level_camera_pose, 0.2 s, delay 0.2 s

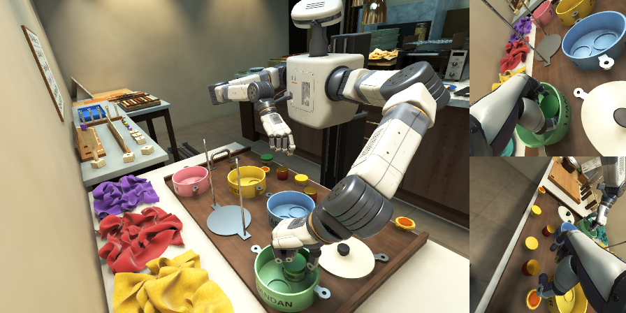R 124 377 775, 0 100 0, 39 0 -92, 32, tips 16 14 109, 16 80 110, 6 43 74, -10 40 66, -21 39 59. L 83 439 377, 0 100 0, 79 0 -62, 28, tips 15 -18 124, 15 -78 126, 6 -44 67, -10 -42 60, -22 -40 54. Base. Camera 488, -4 43 90, 99 10 0
R531594444500600500539500408032t500500500i500500500m500500500r500500500l500500500 L521610344500600500579500438028t500500500i500500500m500500500r500500500l500500500 B500500500

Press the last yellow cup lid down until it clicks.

Ri499500500m500500499l500500501 L521610344500600500579500438034t500504500i500496500l501500500
